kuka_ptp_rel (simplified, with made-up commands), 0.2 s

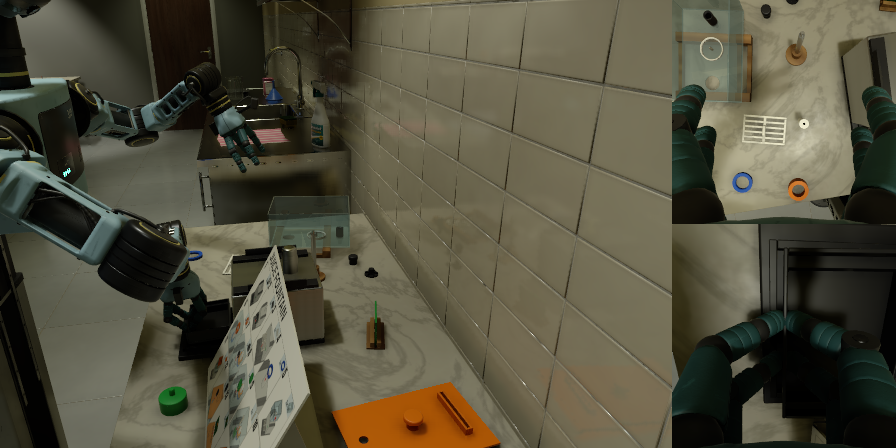R joints 61 28 -107 116 -133 65 -84, 296 -5 805, 6 20 -98, 100 2 7, 0, tips 19 -5 130, 19 7 130, -19 6 130, -19 -6 130. L joints 34 62 -18 129 -114 96 -56, 470 270 1092, 46 -9 -88, -18 -98 1, 112, tips 19 66 131, 19 -66 131, -19 -66 131, -19 66 131. Torso joints 753. Base. Camera 430 -1022 1423, 18 91 -38, 98 -20 -1

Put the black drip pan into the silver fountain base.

R: PTP_REL {A1 -0.16, A2 -0.46, A3 0.02, A4 0.03, A5 -0.23, A6 0.31, A7 0.46}
R: GRIP(0.3)
